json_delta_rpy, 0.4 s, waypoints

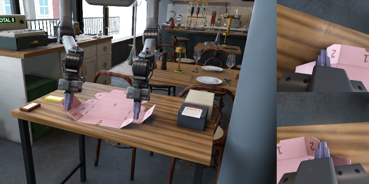R 519 -129 869, 33 -8 -94, -21 -98 1, 0. L 587 183 870, 34 -7 -94, -22 -98 0, 0. Camera 1478 180 1305, -94 1 -34, -1 100 5

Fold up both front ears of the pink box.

{"right": {"position": {"x": -4.0, "y": -14.7, "z": -27.4}, "rotation": {"roll": 0.1, "pitch": 0.1, "yaw": -0.1}}, "left": {"position": {"x": 2.6, "y": 14.1, "z": -27.5}, "rotation": {"roll": -0.1, "pitch": 0.4, "yaw": 0.0}}}
